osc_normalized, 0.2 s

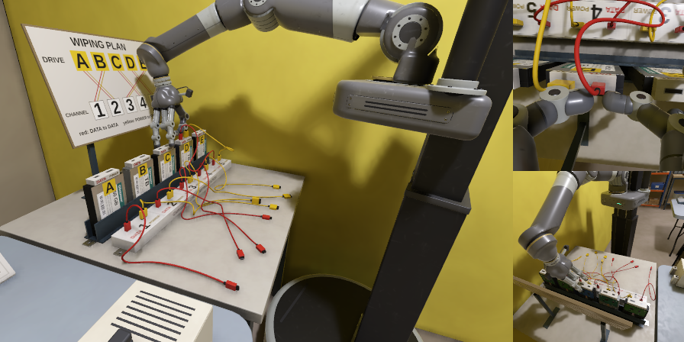R 721 161 188, -20 -16 -97, -34 94 -9, 7, tips 0 -17 158, 30 95 176, 0 14 160, -30 94 176. Base. Camera -53 755 454, 52 -76 -39, -80 -59 8

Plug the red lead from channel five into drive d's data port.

[0.009, 0.003, 0.034, 0.000, 0.000, 0.000, 1.00, 0.000, 0.000, 0.000, 0.000, 0.000, 0.000, 0.000, 0.000, 0.000, 0.000, 0.000, 0.000, 0.000, 0.000, 0.000]
